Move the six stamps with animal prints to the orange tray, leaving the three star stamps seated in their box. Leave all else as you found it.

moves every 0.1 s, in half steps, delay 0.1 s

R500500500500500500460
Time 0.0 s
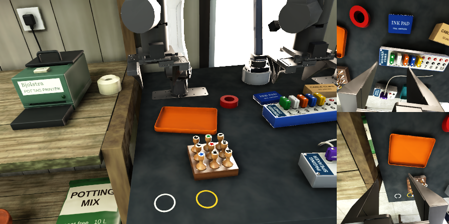C531 R490559380502600500600498503075 L572564388499600501600501502075

R507500484496500500460
R519498455492502501460
R533500424488502501474
R549504393484500503500
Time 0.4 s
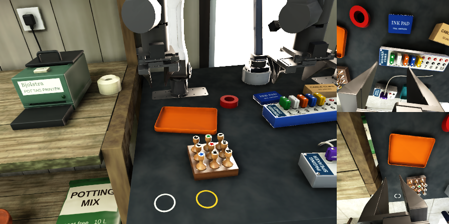C531 R491559380502600500600498503023 L572564388499600501600501501075

R560516370480500505500
R563528358476500506500
R563544358474502506500
R558556366476500506500
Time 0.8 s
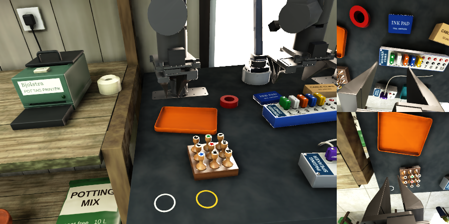C531 R499561364502600494600499507023 L572564388499600501600501501075

R546566399484500505500
R532570444496500504500
R518560475502502506500
hold
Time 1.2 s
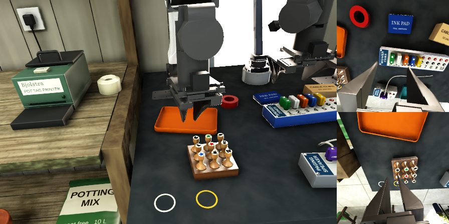C531 R507569352502599489600499510023 L572564388499600501600501501075

R502532500
hold
R500522498504502504500
R510528499506504500500
R524536502508508494500
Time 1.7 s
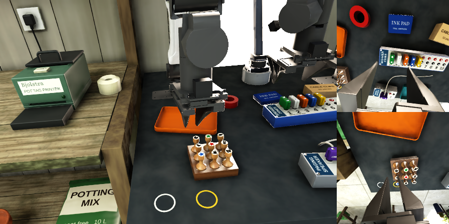C531 R507571352501599489600500509023 L572564388499600501600501501075

R528548502509512489500
R522558503509516487500
R516564499507516488500
R512564493503516488500
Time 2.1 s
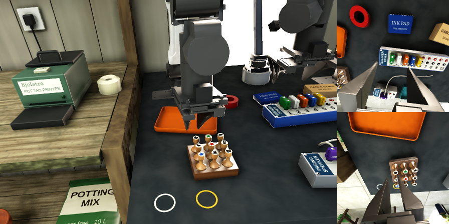C531 R508574352502600491600498506023 L572564388499600501600501501075

R509558489501512490500
R507550490
R504544494502508494500
R502538500504506496500
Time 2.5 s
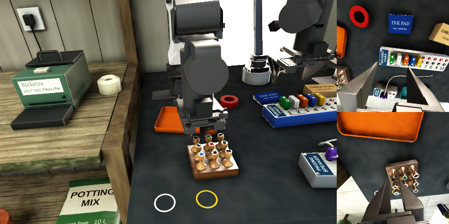C531 R509580352505600492600495502023 L572564388499600501600501501075

R502534502506506496500
hold
hold
hold
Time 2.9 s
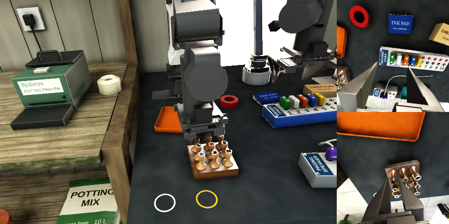C531 R509582352505600492600495502023 L572564388499600501600501501075

R502520504504506496477
hold
hold
hold
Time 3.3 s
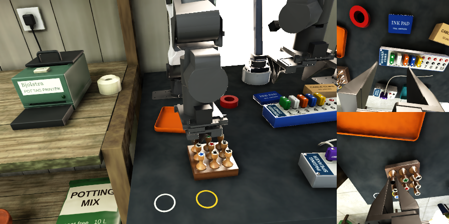C531 R509583352505600492600495501013 L572564388499600501600501501075

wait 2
R502486500502502498500
R500454498498500498500
R500426498
R500406506
R499414540500500500500
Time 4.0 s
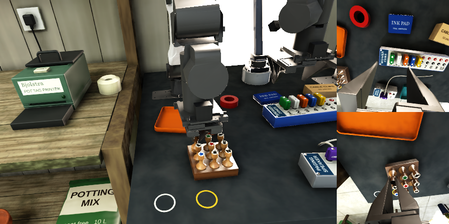C531 R509579351505600492600495501013 L572564388499600501600501501075

R497432584504500500500
R495454617502500500500
R495480635496500498500
R493504647
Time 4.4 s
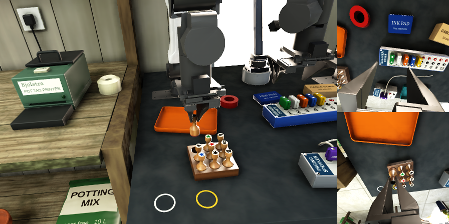C531 R509571359505599490600495502013 L572564388499600501600501501075

R495520643494500498500
R496532619
R496542594488500499500
R498554562490500499500
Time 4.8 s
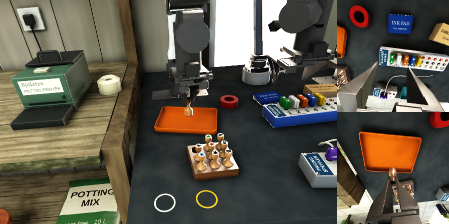C531 R508574383505600492600495502013 L572564388499600501600501501075

R500560536492500499500
R501554520496500498500
R501542510496500498500
R502524502
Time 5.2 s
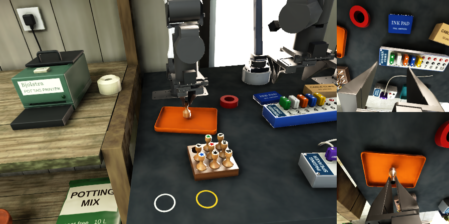C531 R507582392505600493600495502013 L572564388499600501600501501075

R502512496
R502508496494500498500
hold
R502508494496500498511
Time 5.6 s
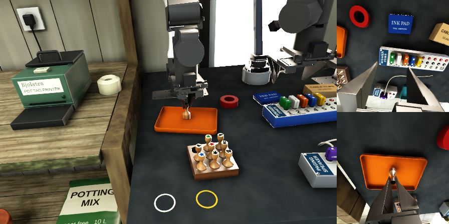C531 R507583392505600493600495502013 L572564388499600501600501501075

hold
hold
hold
hold
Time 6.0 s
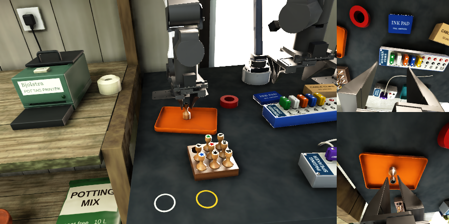C531 R507583391505600492600495502024 L572564388499600501600501501075

hold
R500472500
R500442498500502500500
R507426484502502500500
R514420461502502502500
R526438440504504502500
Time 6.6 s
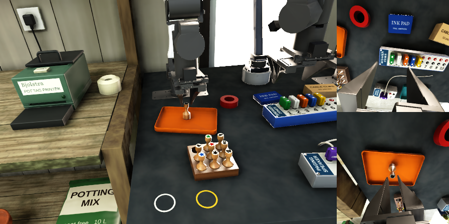C531 R508577390505599491600495502024 L572564388499600501600501501075

R537466425
R546488409510504503500
R547500393504504502500
R549504389502504504500
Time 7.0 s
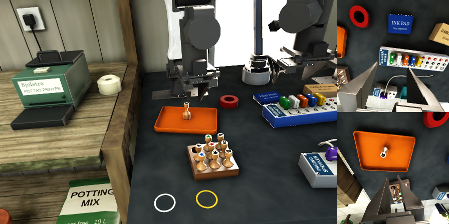C531 R513572378505600492600495502024 L572564388499600501600501501075

R547508395504504504500
R546512399
R544516407502504504500
R535520420498504502500
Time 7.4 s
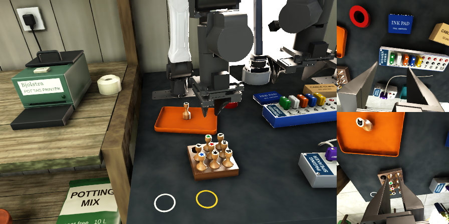C531 R520572361506600492600494503024 L572564388499600501600501501075

R526522434494504502500
R515518453
R510514465
hold
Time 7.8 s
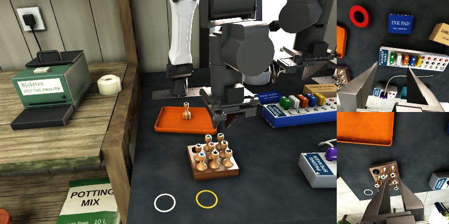C531 R523575353506600492600494502024 L572564388499600501600501501075

hold
R499524490498496504500
R496542500502492506500
R494552504504490506500
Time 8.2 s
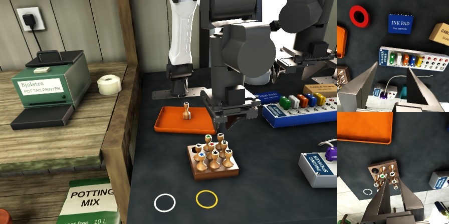C531 R524575352506599491600494502024 L572564388499600501600501501075

R495558508
R496554506
R500546498
R500538496
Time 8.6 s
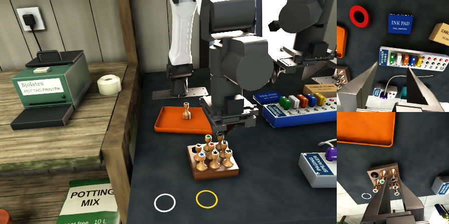C531 R523580354506600494600495503024 L572564388499600501600501501075

R500534498
hold
hold
hold
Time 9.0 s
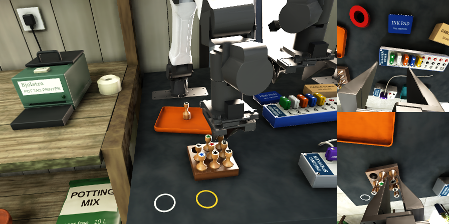C531 R523582353506600493600494503024 L572564388499600501600501501075

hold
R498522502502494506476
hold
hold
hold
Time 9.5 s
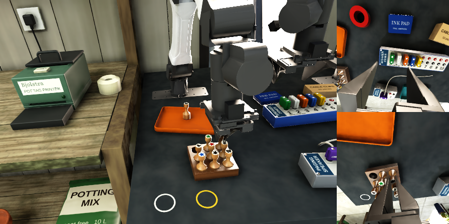C531 R523582353506600492600495504013 L572564388499600501600501501075

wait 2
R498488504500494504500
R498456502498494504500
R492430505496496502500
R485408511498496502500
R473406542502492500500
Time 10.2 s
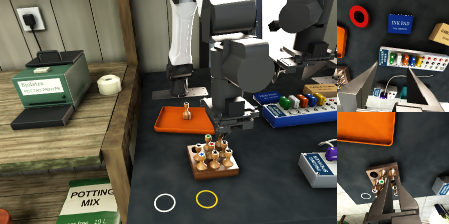C531 R523579353505600493600495504013 L572564388499600501600501501075

R459416583508488497500
R443428618510486497500
R429446637508484495500
R423464649510482495500
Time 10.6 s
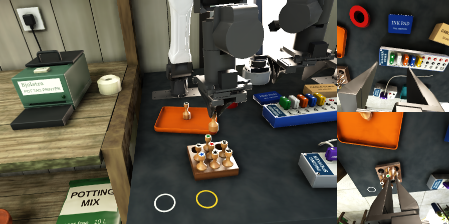C531 R518569360506600492600495507013 L572564388499600501600501501075

R425478647508480495500
R429488639504478496500
R430498629500478494500
R436516598492482497500
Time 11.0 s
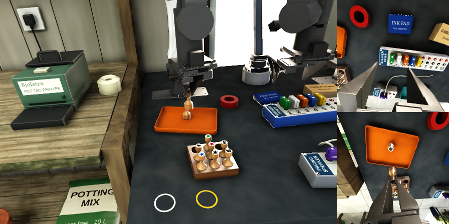C531 R507566380506600494599495511013 L572564388499600501600501501075

R446536562484484497500
R464564530
R480588505488490497500
R492592493492492497500
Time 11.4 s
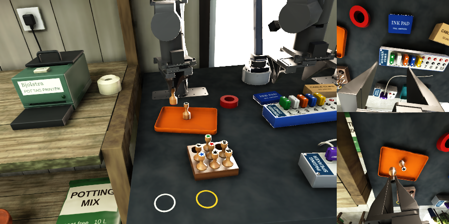C531 R498571392506600493599495515013 L572564388499600501600501501075

R499582490494494496500
R502560494496496496500
R502544500500498496500
R502530502502498496500
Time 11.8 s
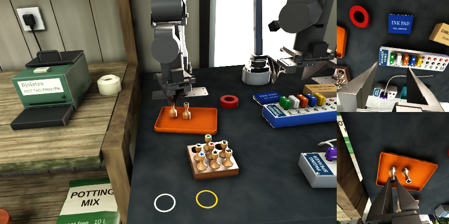C531 R498581394507600493598495517013 L572564388499600501600501501075

hold
hold
R502516500502498496511
hold
hold
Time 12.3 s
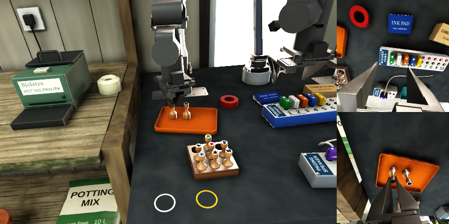C531 R498582394507600493598495517021 L572564388499600501600501501075

hold
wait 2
R506476502500498496500
R508444497500500496500
R511426481502504500500
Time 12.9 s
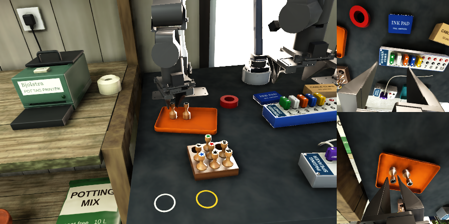C531 R498583394507600494598494517024 L572564388499600501600501501075

R515420455502508502500
R523440426502512504500
R532470410504514504500
R533490396504516504500
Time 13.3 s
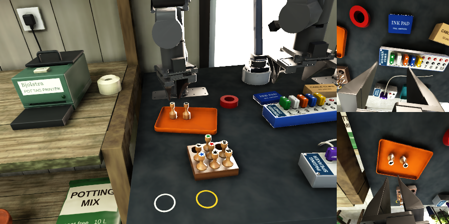C531 R500572385506599491599495516024 L572564388499600501600501501075

R533496384500516504500
R529496388502516504500
R525500396506516504500
R526504400508516505500
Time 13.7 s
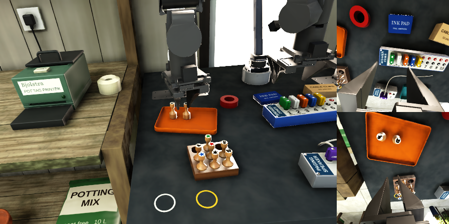C531 R505571370506600492599495511024 L572564388499600501600501501075

R528508400508514505500
R530514402506514506500
R528518406
R521522426
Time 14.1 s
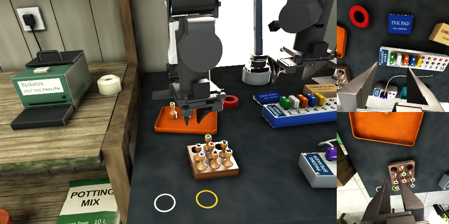C531 R509572353506600493600495507024 L572564388499600501600501501075

R513524451
R506520476
hold
R502508498
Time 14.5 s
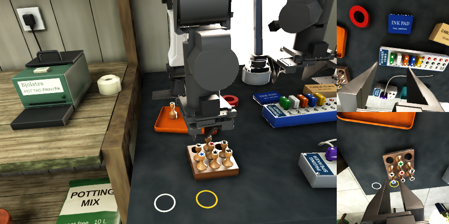C531 R511575345505600493600495504024 L572564388499600501600501501075

hold
R500506500502502504500
R494508496498502502500
R488514495494504500500
R488530497
R488546499498504500500
R490548497500504500500
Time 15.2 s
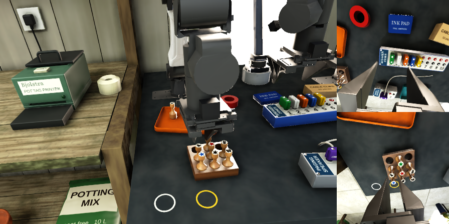C531 R510576345505600493600495503024 L572564388499600501600501501075

R489542489
R491538489498502500500
R492536495
R492534501504502500500
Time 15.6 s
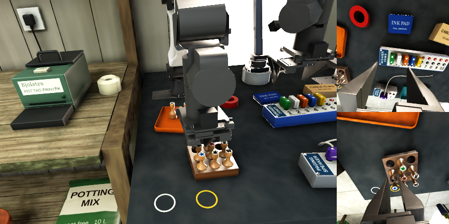C531 R510581345505600492600495503024 L572564388499600501600501501075

hold
hold
hold
R494524502504502500477
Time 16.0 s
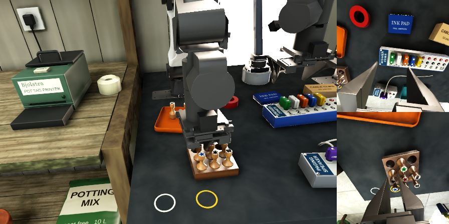C531 R510582345506600492600495503024 L572564388499600501600501501075

hold
hold
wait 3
R494488500502502500500
R496454500498502500500
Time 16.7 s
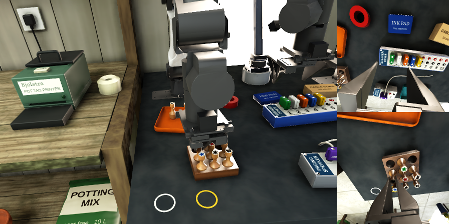C531 R510582345506600492600495503013 L572564388499600501600501501075

R496428500
R496406502
R495396514498500500500
R492398533
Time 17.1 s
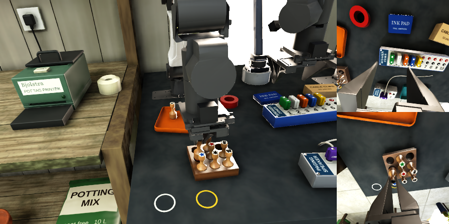C531 R510576344506599491600495503013 L572564388499600501600501501075

R487422555496498500500
R485448573490498501500
R482476597488498501500
R480504622
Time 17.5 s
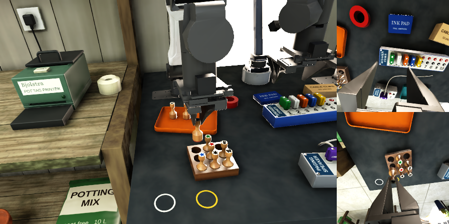C531 R509567350506599490600495503013 L572564388499600501600501501075

R480526624
R481538613490500501500
R484550595
R487558573488500501500
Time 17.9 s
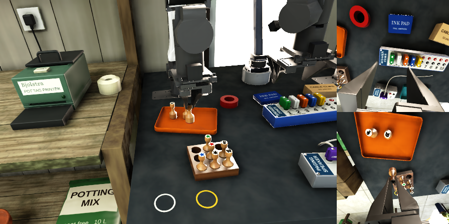C531 R507571371505600492600495503013 L572564388499600501600501501075

R491562545490500501500
R491560521492500501500
R492548506492498501500
R492532503494498500500
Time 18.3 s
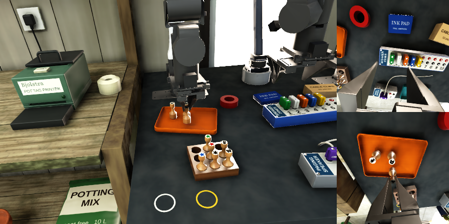C531 R507580382505600493600495502013 L572564388499600501600501501075

hold
R494508496
hold
hold
R494506496494500500511
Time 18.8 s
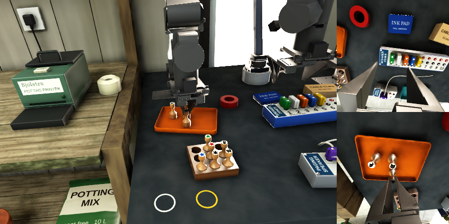C531 R506582382505600493600495502013 L572564388499600501600501501075

hold
hold
hold
hold
hold
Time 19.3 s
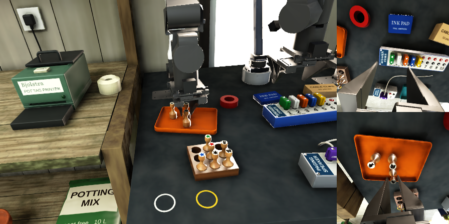C531 R506583382505600492600495502024 L572564388499600501600501501075

R498470500498500500500
R504440498
R515426479502500502500
R527422452502502504500
R543442423506504504500
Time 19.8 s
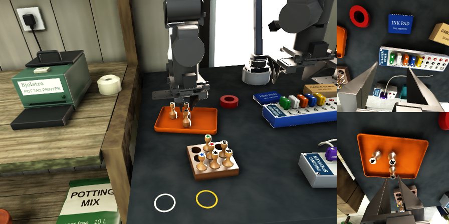C531 R507577380505599491600495503024 L572564388499600501600501501075

R558474406
R563500396516506505500
R563510390512504505500
R559512390506504506500
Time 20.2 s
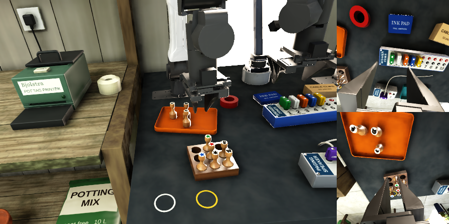C531 R515572365506600493600495504024 L572564388499600501600501501075

R553516394502504506500
R542524409498504504500
R531528426494502502500
R517526453
